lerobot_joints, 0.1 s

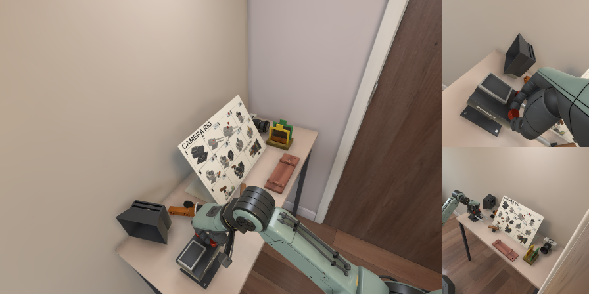R joints -32 26 99 -3 -87 4, 613 350 109, -1 1 -100, 89 46 0, 4, tips 9 39 147, 23 70 149, 8 54 76, -13 51 67. Torso joints 615. Base. Camera 311 420 704, 71 -31 -63, -47 -88 -10
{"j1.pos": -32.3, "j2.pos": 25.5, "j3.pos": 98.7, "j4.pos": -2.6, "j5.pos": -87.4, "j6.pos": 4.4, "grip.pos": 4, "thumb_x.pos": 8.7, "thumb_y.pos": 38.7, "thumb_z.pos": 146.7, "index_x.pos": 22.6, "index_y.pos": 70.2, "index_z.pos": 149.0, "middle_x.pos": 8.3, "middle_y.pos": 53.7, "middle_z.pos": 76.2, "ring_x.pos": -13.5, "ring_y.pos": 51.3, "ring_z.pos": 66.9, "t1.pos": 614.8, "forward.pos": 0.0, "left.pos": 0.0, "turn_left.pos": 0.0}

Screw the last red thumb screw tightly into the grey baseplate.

{"j1.pos": -36.1, "j2.pos": 25.8, "j3.pos": 98.3, "j4.pos": -14.5, "j5.pos": -89.6, "j6.pos": 20.1, "grip.pos": 0, "thumb_x.pos": 29.1, "thumb_y.pos": 69.3, "thumb_z.pos": 135.1, "index_x.pos": 26.2, "index_y.pos": 44.3, "index_z.pos": 137.0, "middle_x.pos": 8.3, "middle_y.pos": 53.3, "middle_z.pos": 76.4, "ring_x.pos": -13.5, "ring_y.pos": 51.3, "ring_z.pos": 66.8, "t1.pos": 614.8, "forward.pos": 0.0, "left.pos": 0.0, "turn_left.pos": 0.0}
